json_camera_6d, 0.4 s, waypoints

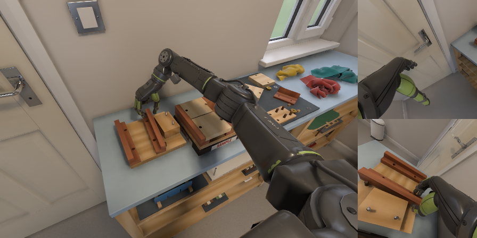R -123 -27 667, 0 77 63, -92 25 -31, 30, tips 15 24 124, 24 69 126, 6 69 125, -10 40 65, -21 39 60. L -500 20 262, 0 73 69, 45 61 -65, 96, tips 15 12 123, 21 -106 124, 4 -106 125, -13 -107 122, -28 -104 102. Base. Camera 512, 0 -73 -69
{"right": {"position": [-0.123, -0.027, 0.667], "rotation": [0.400, 0.580, -0.710, -0.917, 0.253, -0.310], "gripper": 0.030, "thumb": [0.015, 0.024, 0.124], "index": [0.024, 0.069, 0.126], "middle": [0.006, 0.069, 0.125], "ring": [-0.010, 0.040, 0.065], "little": [-0.021, 0.039, 0.060]}, "left": {"position": [-0.500, 0.020, 0.262], "rotation": [0.894, -0.310, 0.323, 0.447, 0.612, -0.652], "gripper": 0.096, "thumb": [0.015, 0.012, 0.123], "index": [0.021, -0.106, 0.124], "middle": [0.004, -0.106, 0.125], "ring": [-0.013, -0.107, 0.122], "little": [-0.028, -0.104, 0.102]}, "base": [0.000, 0.000, 0.000]}

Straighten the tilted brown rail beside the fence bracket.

{"right": {"position": [-0.108, -0.028, 0.616], "rotation": [0.401, 0.608, -0.685, -0.916, 0.249, -0.315], "gripper": 0.030, "thumb": [0.015, 0.023, 0.124], "index": [0.024, 0.069, 0.125], "middle": [0.006, 0.069, 0.125], "ring": [-0.010, 0.040, 0.065], "little": [-0.021, 0.039, 0.059]}, "left": {"position": [-0.500, 0.020, 0.262], "rotation": [0.894, -0.310, 0.323, 0.447, 0.612, -0.652], "gripper": 0.096, "thumb": [0.015, 0.011, 0.123], "index": [0.021, -0.106, 0.124], "middle": [0.004, -0.106, 0.125], "ring": [-0.013, -0.107, 0.122], "little": [-0.028, -0.104, 0.102]}, "base": [0.000, 0.000, 0.000]}
